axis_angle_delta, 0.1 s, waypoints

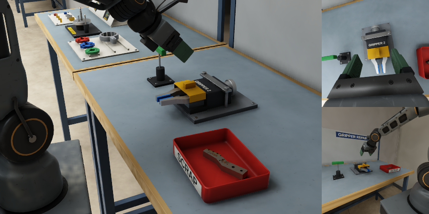R 458 184 183, 69 12 -72, 15 -99 -2, 75. Base. Camera 177 -724 509, 22 86 -46, 96 -26 -3

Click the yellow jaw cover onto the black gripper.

done
